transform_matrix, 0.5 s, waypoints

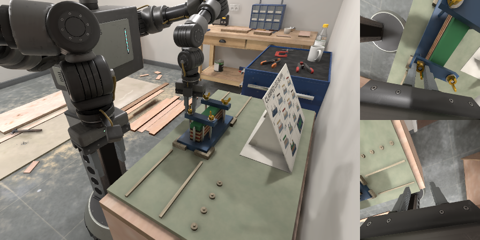R 440 -390 255, 0 0 -100, -20 -98 0, 50. L 437 57 168, 0 0 -100, 99 12 0, 19. Base. Camera 752 -627 600, -40 74 -54, 89 46 -2
right matrix: 0.979 -0.204 0.001 0.440 -0.204 -0.979 -0.001 -0.390 0.001 0.000 -1.000 0.255; gripper: 0.050
left matrix: -0.117 0.993 0.000 0.437 0.993 0.117 -0.003 0.057 -0.003 -0.001 -1.000 0.168; gripper: 0.019
base: 0.000 0.000 0.000

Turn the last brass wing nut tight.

right matrix: 0.979 -0.203 -0.001 0.441 -0.203 -0.979 0.008 -0.390 -0.003 -0.007 -1.000 0.255
left matrix: 0.862 0.507 0.000 0.437 0.507 -0.862 0.000 0.057 0.000 0.000 -1.000 0.168; gripper: 0.011
